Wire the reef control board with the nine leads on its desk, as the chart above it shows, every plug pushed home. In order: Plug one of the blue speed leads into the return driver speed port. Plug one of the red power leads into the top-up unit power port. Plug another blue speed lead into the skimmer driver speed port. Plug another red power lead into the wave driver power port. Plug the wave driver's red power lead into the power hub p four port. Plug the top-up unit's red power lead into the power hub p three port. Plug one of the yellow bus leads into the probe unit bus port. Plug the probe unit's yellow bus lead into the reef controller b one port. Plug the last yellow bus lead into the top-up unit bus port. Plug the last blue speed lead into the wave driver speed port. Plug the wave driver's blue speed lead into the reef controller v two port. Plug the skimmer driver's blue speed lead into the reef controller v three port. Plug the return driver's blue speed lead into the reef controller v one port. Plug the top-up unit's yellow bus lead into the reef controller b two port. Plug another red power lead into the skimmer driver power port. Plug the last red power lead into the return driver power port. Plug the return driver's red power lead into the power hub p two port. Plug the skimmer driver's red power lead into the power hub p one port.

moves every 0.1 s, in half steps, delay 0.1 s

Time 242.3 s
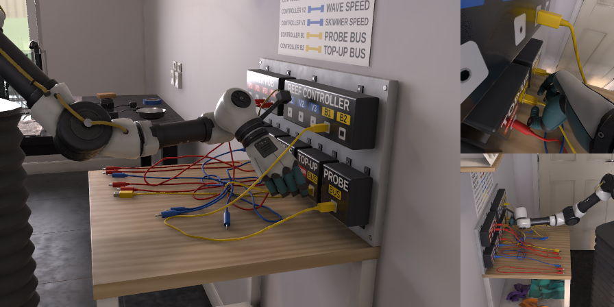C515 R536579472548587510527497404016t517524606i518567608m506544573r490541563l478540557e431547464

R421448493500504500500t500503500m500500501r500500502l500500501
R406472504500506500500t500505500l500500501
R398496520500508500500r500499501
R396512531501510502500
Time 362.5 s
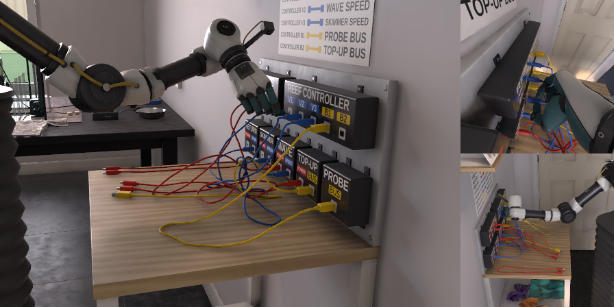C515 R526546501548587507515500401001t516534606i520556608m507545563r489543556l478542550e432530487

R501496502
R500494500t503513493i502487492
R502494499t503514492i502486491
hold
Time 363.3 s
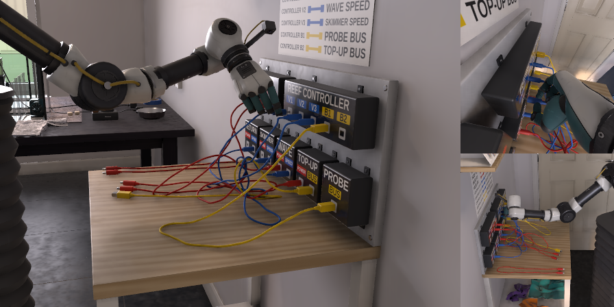C515 R527546502548587507515500401001t516535606i519556608m507545563r489543556l478542550e433529488

R504496499500498500500t505521487i505480486l500500501
R508494501500494500500t505524484i505478483
R512494503t506525483i506476482
R515496504
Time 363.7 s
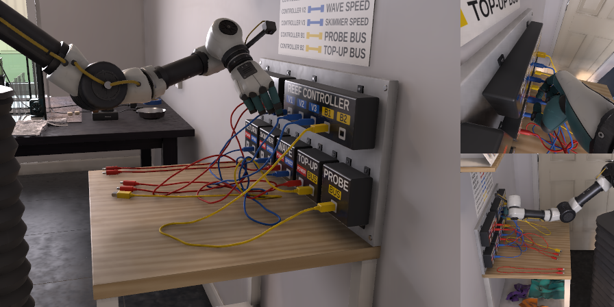C515 R528546502548588508516500401001t516535606i519556608m507545563r489543556l478542551e433529487

R518494504i506476481
R519494506
hold
R510496503
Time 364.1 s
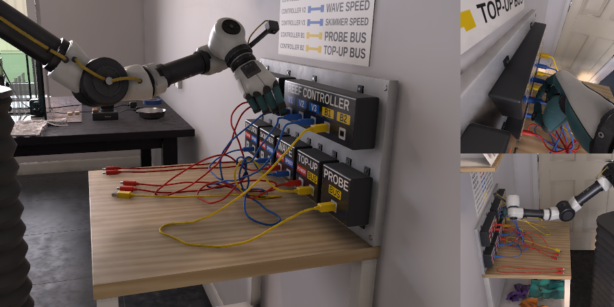C515 R530546503548587508518500402000t515535606i518556608m507545563r489544556l478542551e434527488

R503496500
R498498497
R495498496
hold
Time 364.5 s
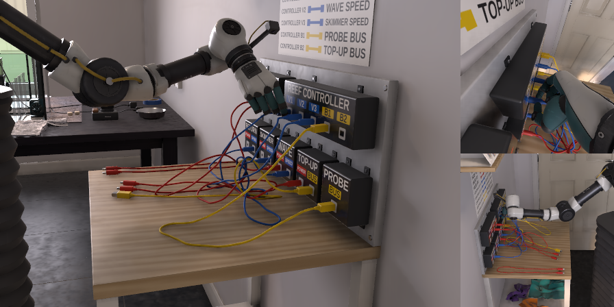C515 R530546503548587509518500402000t515535606i518556608m507545563r489544556l478542551e434528488

hold
Rt504520488i504481487
Rt501507496i501493496
Rt500499500i500501500
Rt500497500i500503500
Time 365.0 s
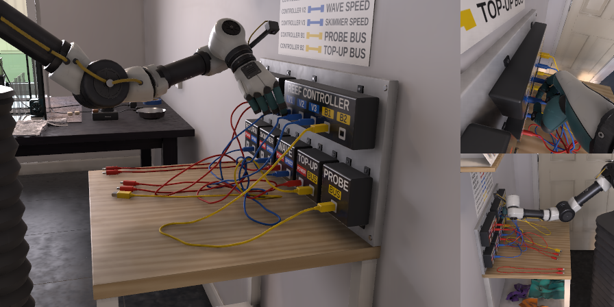C515 R530546502548587509518500402001t515535606i518556608m507545563r489544556l478542551e434528488

Rt500495501i499505500
Rt501490501i499511500m500499505r500498504l501498503
Rt502490501i499509500m500498507r500499503l500499503
Rt502497499i500505499m500499507r500499505l501498505
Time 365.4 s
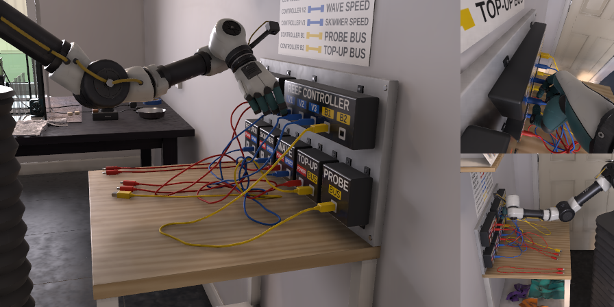C515 R530546502548587508518500402010t515528607i518563608m507544564r489543557l478541552e434528488

R493492500t501502499i500500499m499500506l501499503
R482474496
R467454492500498500500t500502500r501498504l500500502
R439446485498494501500m500500501
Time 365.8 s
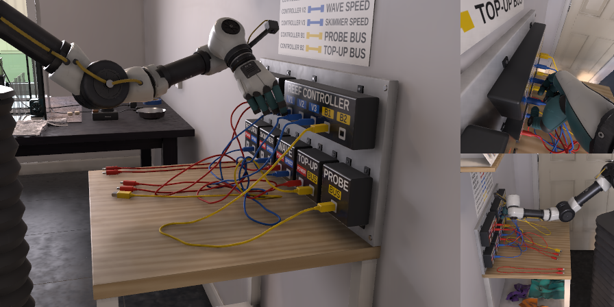C515 R529545502548587508518500402014t517526606i517567607m506543573r490542562l478539556e434529487

R421452483501486504500r500499503
R421476486500474507500l501500502
R432498492500464510500
R439514495498456511500
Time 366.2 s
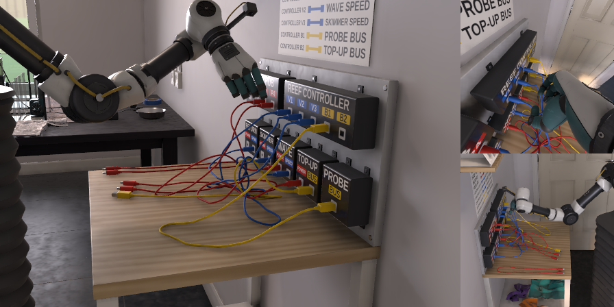C515 R516536499545588513527501404013t517527607i517567607m506543574r490540565l478539558e429536482

R442516498500452510500
R444522501500442510500
R449524508498436511500
R455530513498428511500
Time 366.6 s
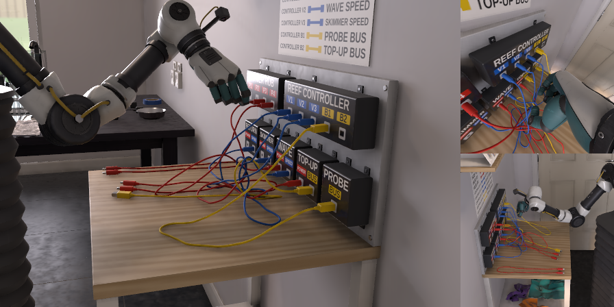C515 R505540499534591524553503415013t517527607i517567607m506543574r490540566l479539559e422545470

R464534519498428511500
R468540521500426510500
R468542524500426510500
R465546523501426509500
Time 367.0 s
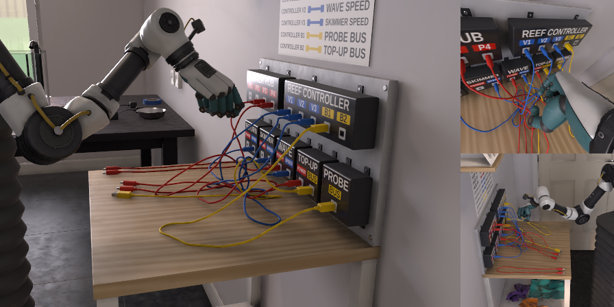C515 R495548503509593535590508457013t517527607i517567607m506543574r490540566l479539559e419548453

R461546521503426508500
R457546516503426508500
R452544513505426506500
R449542508506426505500
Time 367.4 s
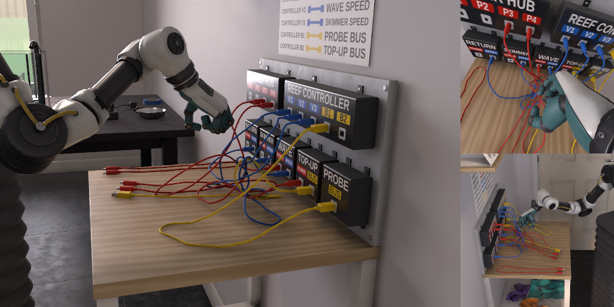C515 R487558507485593533599513507013t517527607i517567607m506543574r490540566l479539559e419544434

R448542503508426504500
R446540495511426505500
R445538488512428506500
R443534480514432505500
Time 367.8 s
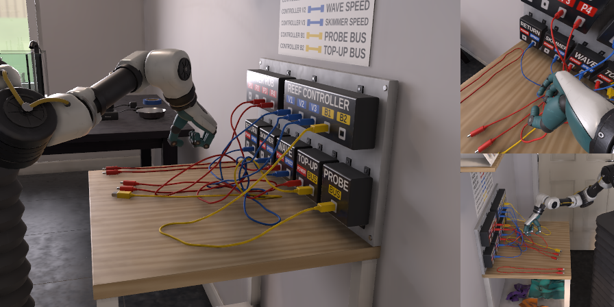C515 R475567507467591524581514556013t517527607i517567607m506543574r490540566l479539559e421536420

R444532474515440504500
R446530470514446502500
R449526471513454501500
R450524469513458501500
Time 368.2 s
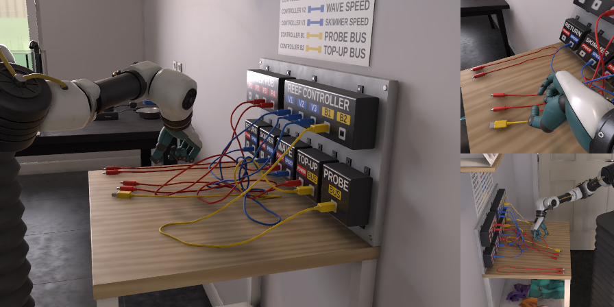C515 R463574502456589515549509587013t517527607i517567607m506543574r490540566l479539559e424526410

R452522471513464501500
R462526478510472500500
R473530487507482500500
R485522496503490500500
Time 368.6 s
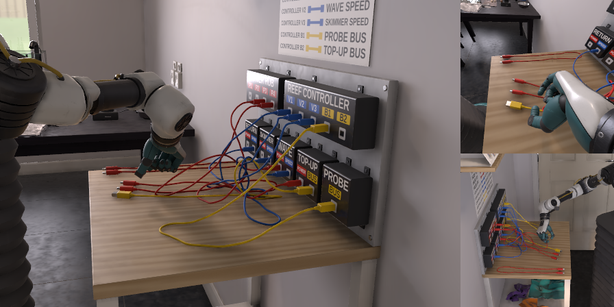C515 R455579497453588511527502596013t517527607i517567607m506543574r490540566l479539559e424522406

hold
hold
hold
hold
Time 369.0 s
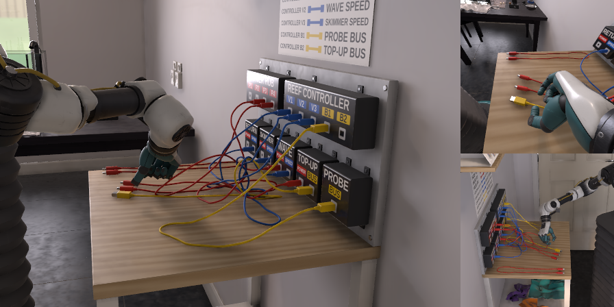C515 R452583495452587510521500598013t517527607i517567607m506543574r490540566l479539559e422524407

hold
R501498502
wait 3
R485506506510496497500
R471514508522492496500
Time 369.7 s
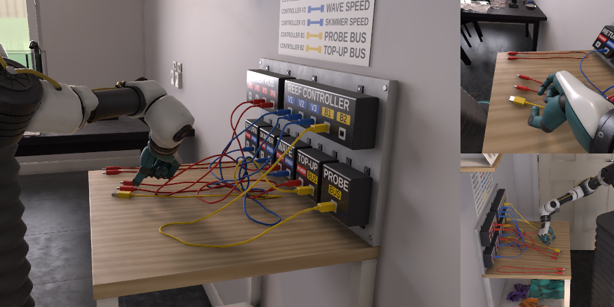C515 R453583495452587510521500598013t517527607i517567607m506543574r490540566l479539559e422524407

R463520510526490496500
R464520509524490495500
R469524508518492497500
R478530507
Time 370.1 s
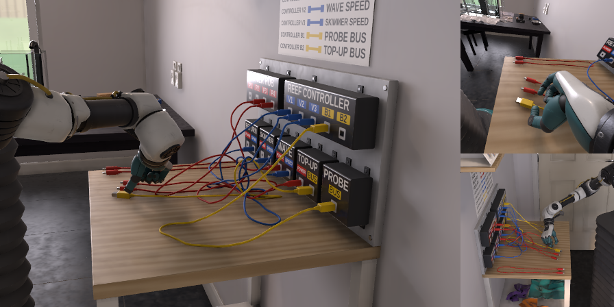C515 R446587497454586520514485598013t517527607i517567607m506543574r490540566l479539559e418526405

R486528505
R492520503
R497512502
R498508501
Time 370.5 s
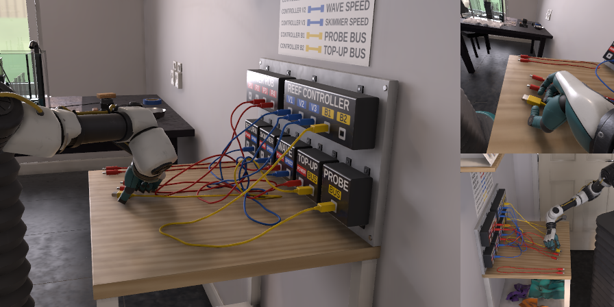C515 R443592498454586523513481597013t517527607i517567607m506543574r490540566l479539559e414531407

R500502497499498498500
R500500493497496500500
R499502491488494501500
R497506490480492503500
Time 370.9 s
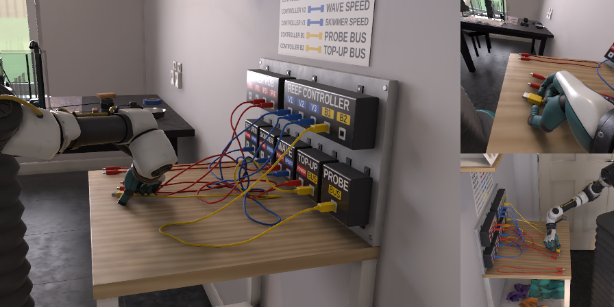C515 R443593497454586521511482598012t518528606i517567607m506543574r490540566l479539559e414532408

R499506491474492502500t499498500
R499504491474494502500
R500502497484498502500t498496501
R499500506493502500500
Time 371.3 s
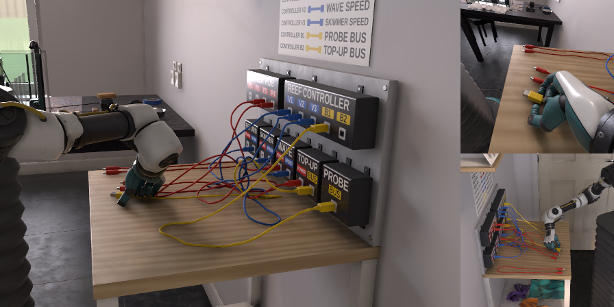C515 R443594495452588505507497600012t518528605i517567607m506543574r490540566l479539559e414535411

R499500506499504498500t499497502
R498500504500502500500t498498502
Rt499501500i500499500
Rt500501500i500500501
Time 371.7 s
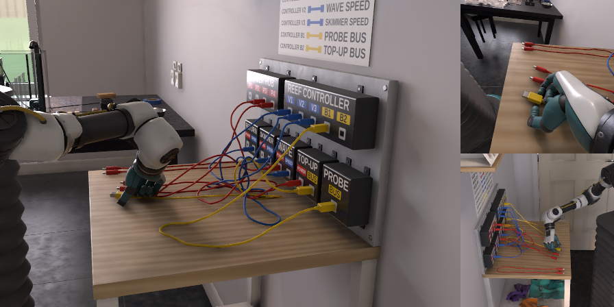C515 R443594495452588504508500600014t517526606i518567607m506543574r490540566l479539559e413536412

hold
Rt500505501i500496501
Ri500495500
hold
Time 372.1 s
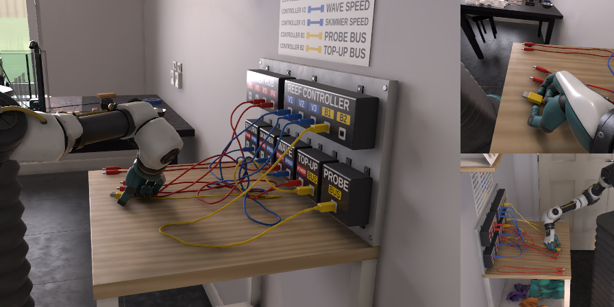C515 R443594495452587504508500600012t518528606i518566608m506543574r490540566l479539559e413536412

Rt500503500i501495500
Ri501495500
Rt499502500i500495500
Rt499503498i500496498
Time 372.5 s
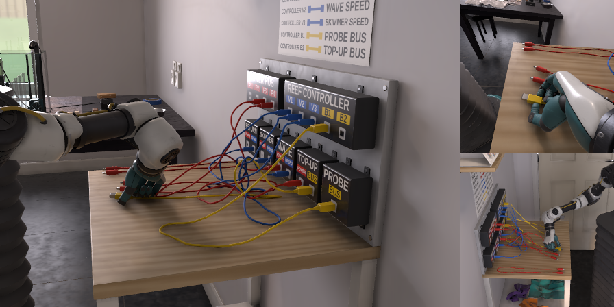C515 R443594495452587504508500600005t518531607i518560608m506543574r490540566l479539559e413536412

Rt501511494i502489494m500500498r500500498l500500498
Rt502519490i504483489m500500497r500500497
Rt502520489i504481488m500500497r500500497l501500497
Rm500500497r500500497
